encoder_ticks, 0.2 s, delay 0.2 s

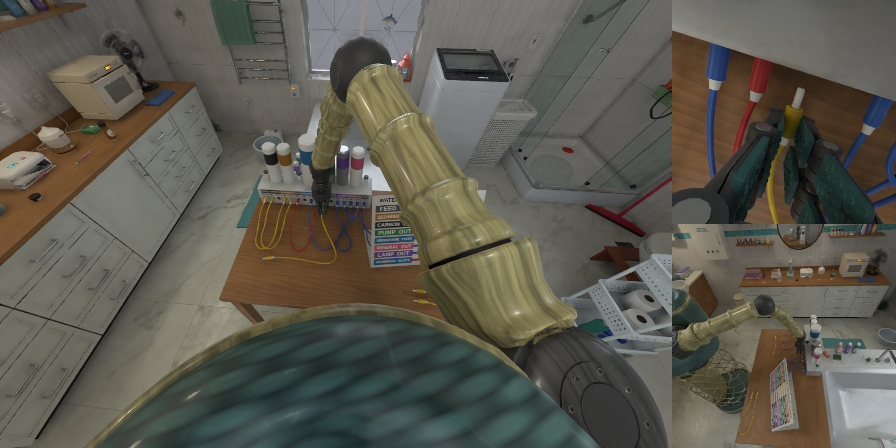R joints 107 0 4 79 -6 -30 29, 827 -188 852, -3 1 -100, -38 -93 1, 12. Torso joints 820. Base. Head -18 52. Camera 122 -24 1662, 59 -19 -79, -31 -95 0
3270,2049,2090,2951,1978,1705,2376,12,820,0,0,2048,1845,2640

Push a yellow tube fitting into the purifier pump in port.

3257,2057,2090,2908,1977,1675,2366,0,820,0,0,2048,1845,2640
